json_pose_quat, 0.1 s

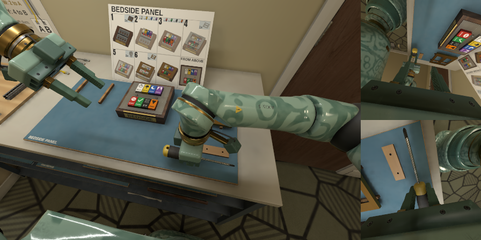R 352 25 57, 1 0 -100, -100 1 -1, 26. L 381 271 228, 2 -68 -74, 100 2 1, 53. Base. Head 12 52. Camera 157 16 472, 60 13 -79, 21 -98 0
{"right": {"position": [0.352, 0.025, 0.057], "rotation": [0.002, -0.703, 0.711, -0.003], "gripper": 0.026}, "left": {"position": [0.381, 0.271, 0.228], "rotation": [0.262, 0.653, 0.664, -0.253], "gripper": 0.053}, "base": [0.000, 0.000, 0.000], "head": [0.208, 0.908]}

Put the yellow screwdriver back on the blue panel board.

{"right": {"position": [0.351, 0.025, 0.032], "rotation": [0.001, -0.702, 0.712, -0.005], "gripper": 0.018}, "left": {"position": [0.379, 0.288, 0.225], "rotation": [0.260, 0.653, 0.665, -0.252]}}
